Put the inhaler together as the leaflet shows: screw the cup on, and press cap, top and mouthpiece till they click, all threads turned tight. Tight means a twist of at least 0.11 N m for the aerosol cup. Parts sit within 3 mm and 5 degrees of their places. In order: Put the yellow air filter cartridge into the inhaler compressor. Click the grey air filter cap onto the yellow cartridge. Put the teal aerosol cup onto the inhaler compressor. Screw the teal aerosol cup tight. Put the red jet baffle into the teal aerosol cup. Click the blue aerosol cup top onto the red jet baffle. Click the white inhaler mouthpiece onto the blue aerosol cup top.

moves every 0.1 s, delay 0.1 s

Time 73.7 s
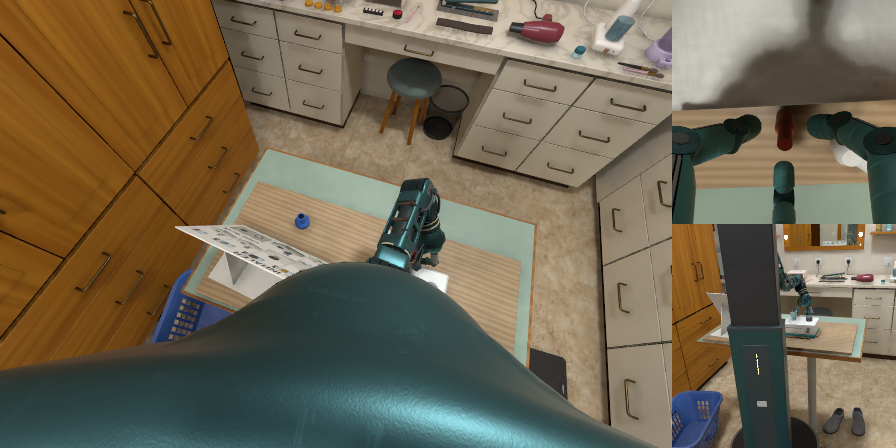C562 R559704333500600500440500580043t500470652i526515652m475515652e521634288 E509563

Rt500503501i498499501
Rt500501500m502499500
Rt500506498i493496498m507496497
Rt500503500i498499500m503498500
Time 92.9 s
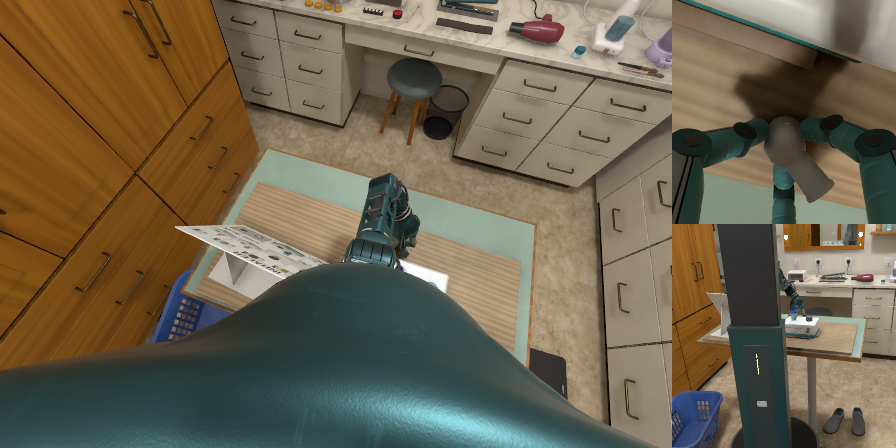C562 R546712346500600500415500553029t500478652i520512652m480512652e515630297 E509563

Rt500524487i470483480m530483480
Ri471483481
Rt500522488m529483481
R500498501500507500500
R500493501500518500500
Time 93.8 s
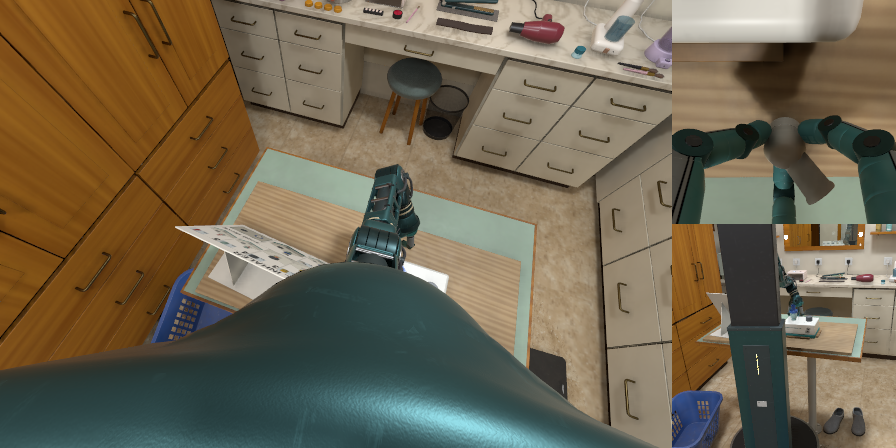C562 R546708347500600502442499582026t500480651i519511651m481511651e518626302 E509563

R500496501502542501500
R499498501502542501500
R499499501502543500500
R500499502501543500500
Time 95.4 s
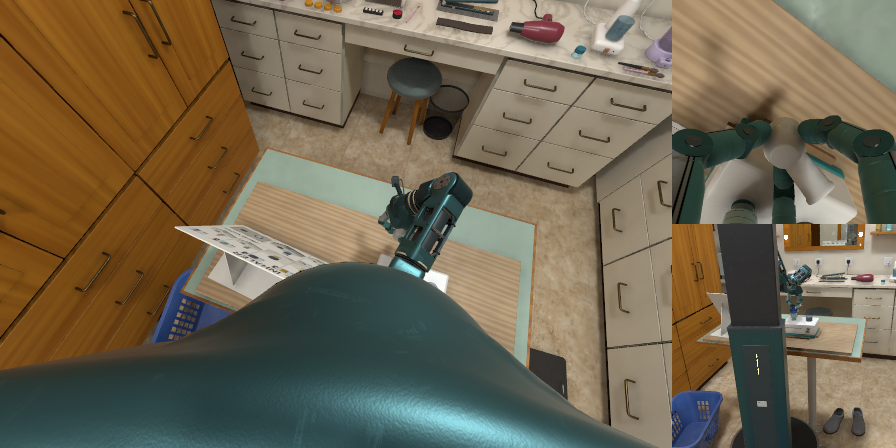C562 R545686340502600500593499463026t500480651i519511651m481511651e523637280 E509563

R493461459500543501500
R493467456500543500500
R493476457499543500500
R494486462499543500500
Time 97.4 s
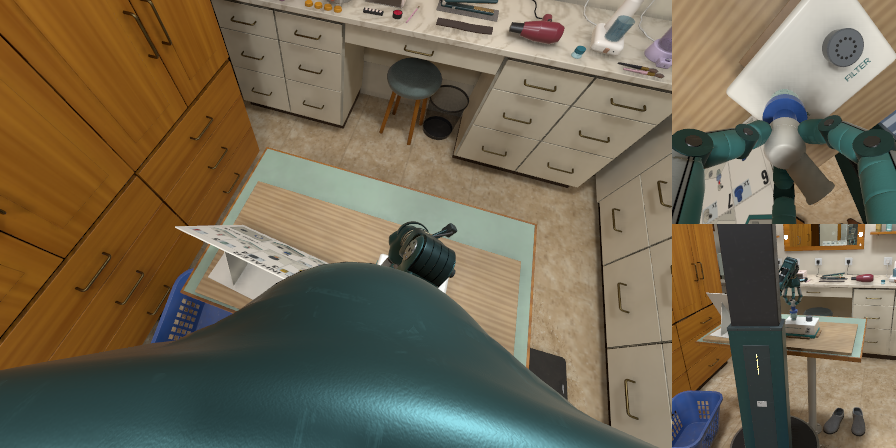C562 R539669310500600500489500401026t500480651i519511651m481511651e502646248 E509563

R500511500i471485482
R500513500i471485482
R500515500i471485482
R500512500
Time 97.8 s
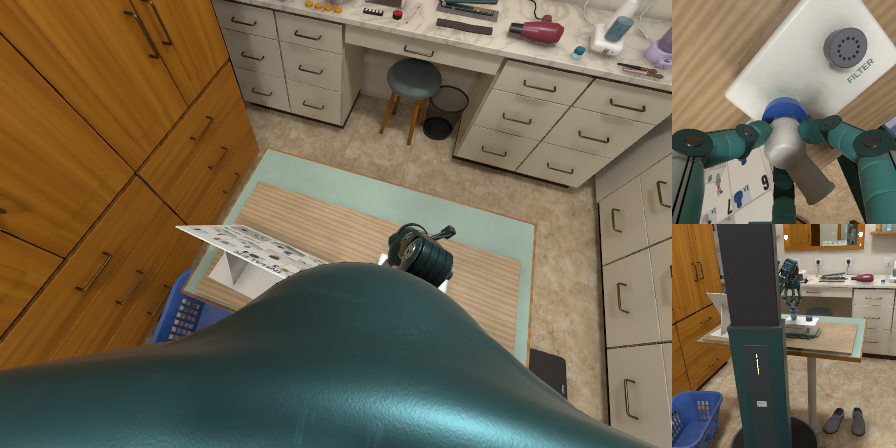C562 R540672311501600501488501401026t500480651i519511651m481511651e501646247 E509563

R500511500
R500507500
R500503500
R500501500
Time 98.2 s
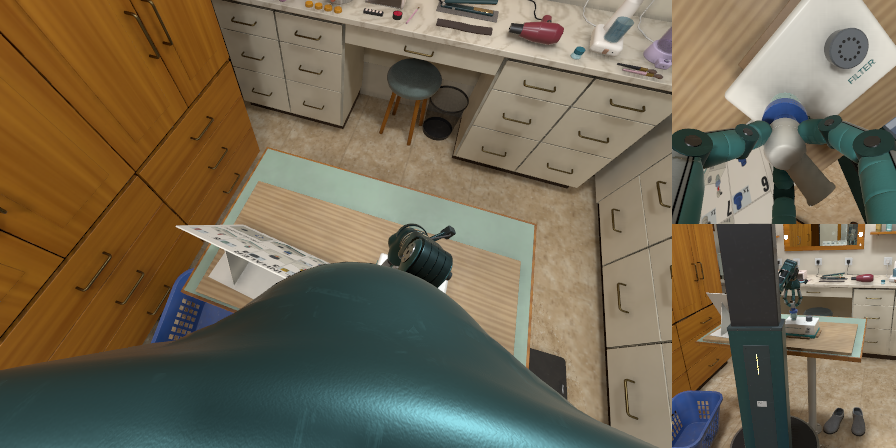C562 R540672311501600501488501401026t500480651i519511651m481511651e502646248 E509563

R500500500
hold
hold
Rt500512495i484491492m516491492
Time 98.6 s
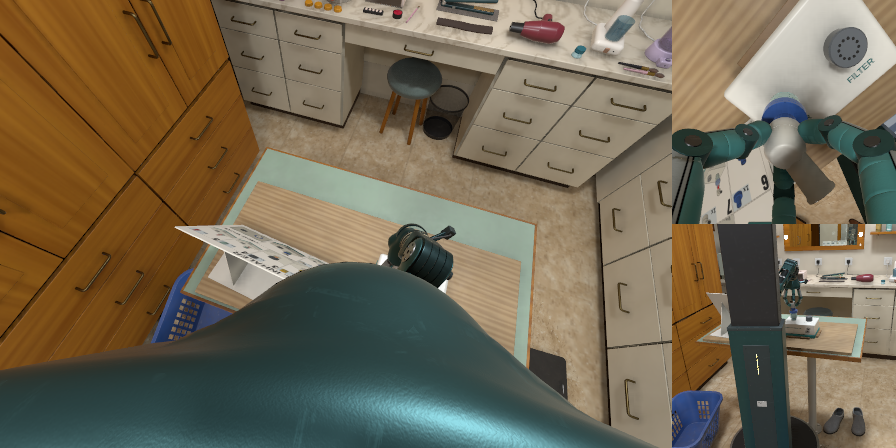C562 R539671310500600500488500401026t500480651i519511651m481511651e501646247 E509563

R500501500t500501500i499500500m501500500
Rt500499500i501500500m499500500
R500501500t500499500i501501500m499501500
R500500500t500498499i501501499m499501499
R500498500t500498499i502501499m498501499
R500493500500501500500t500490500i508504500m493504500
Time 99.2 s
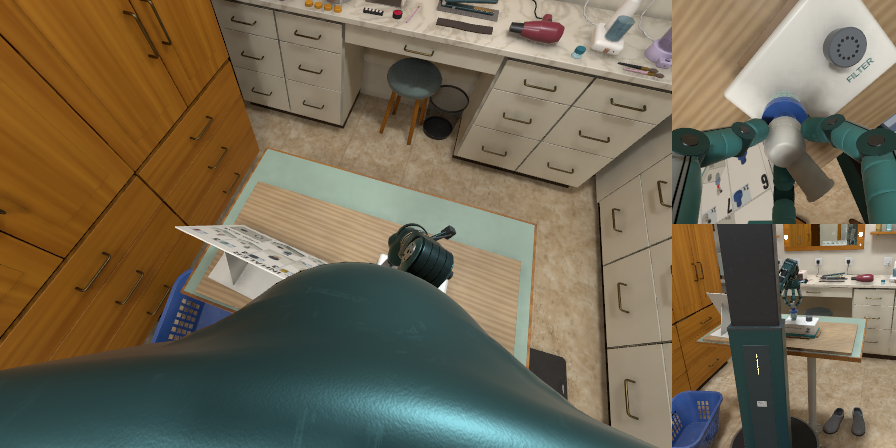C562 R539671310500600500488500401032t500477651i521512652m478513651e501646247 E509563

R500487500500504500500t500491501i507504501m493504501
R501478502500507500500t500493501
R503472502500507500500
R509471501500502500500i501501500
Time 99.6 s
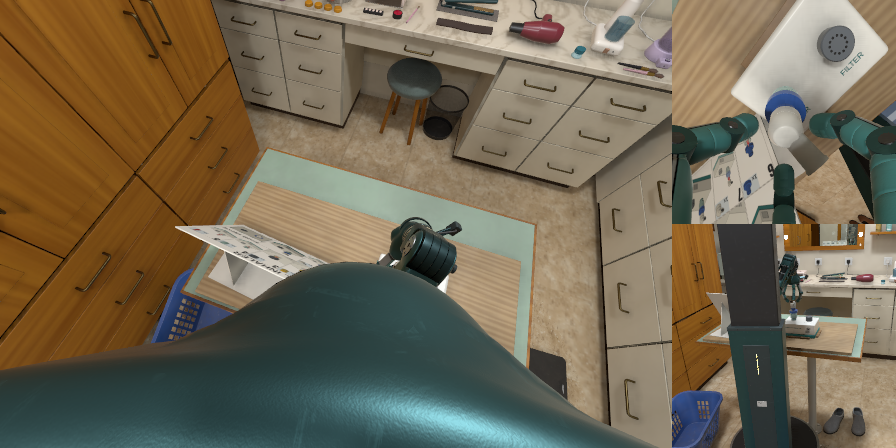C562 R540663311500600500482500402048t500467652i528516652m472516652e504646250 E509563

R514473500499496501500
R516479497499493501500t500499500
R515487495500494500500
R509495496
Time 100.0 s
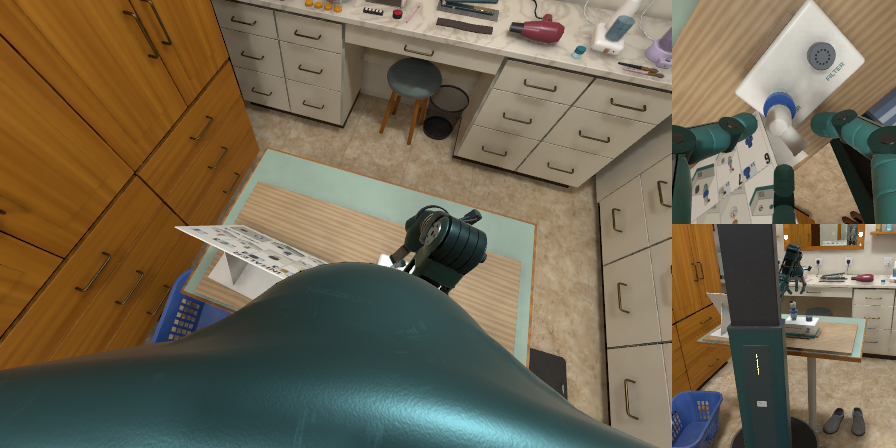C562 R545652310500600500487500401050t500467652i529517652m471517652e512645259 E509563

R503499499500499500500
hold
hold
hold
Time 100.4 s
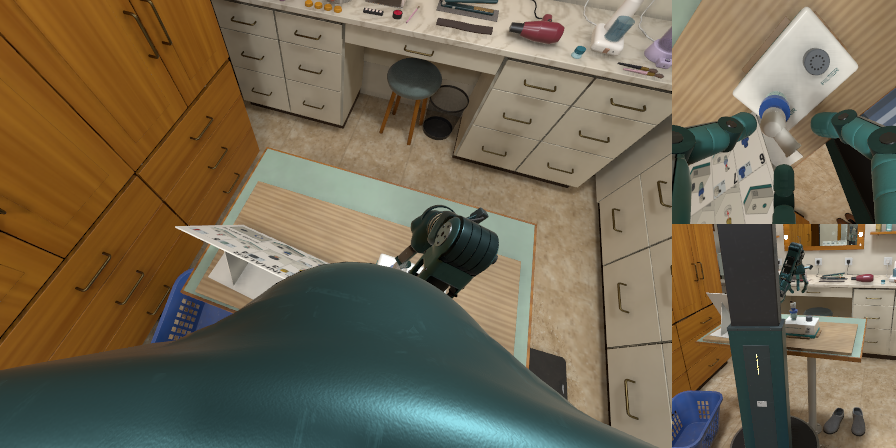C562 R547651309500600500489500401050t500466652i529517652m471517652e514645261 E509563

hold
hold
hold
hold
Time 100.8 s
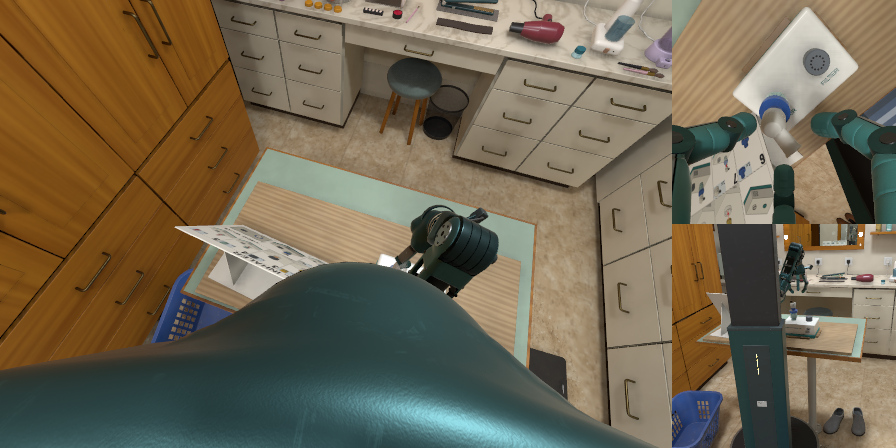C562 R547651309500600500488500401050t500466652i529517652m471517652e514644261 E509563

hold
hold
hold
hold
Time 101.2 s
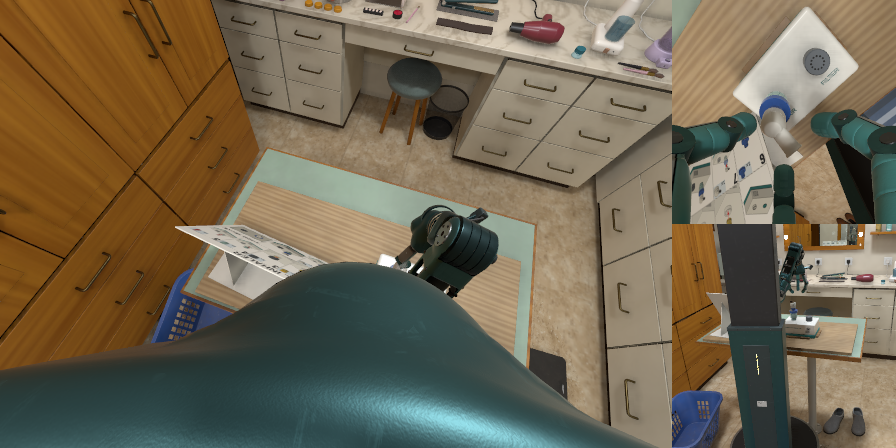C562 R547651309500600500488500401050t500466652i529517652m471517652e514644261 E509563

hold
hold
hold
hold
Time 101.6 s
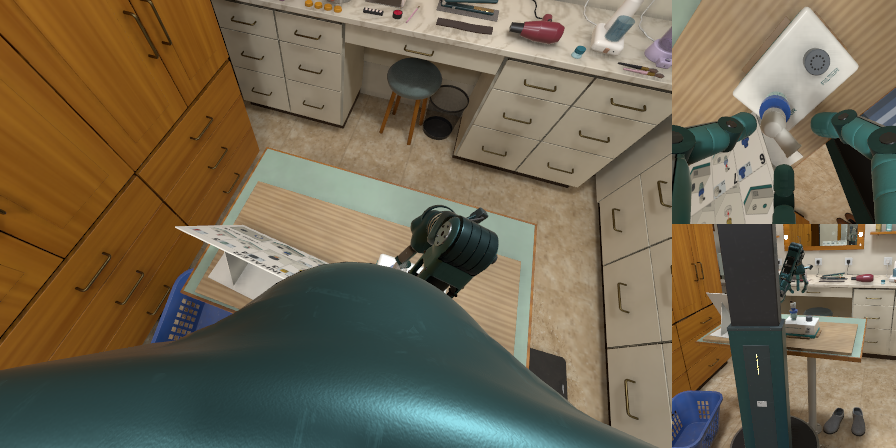C562 R547651309500600500488500401050t500466652i529517652m471517652e514644261 E509563

done
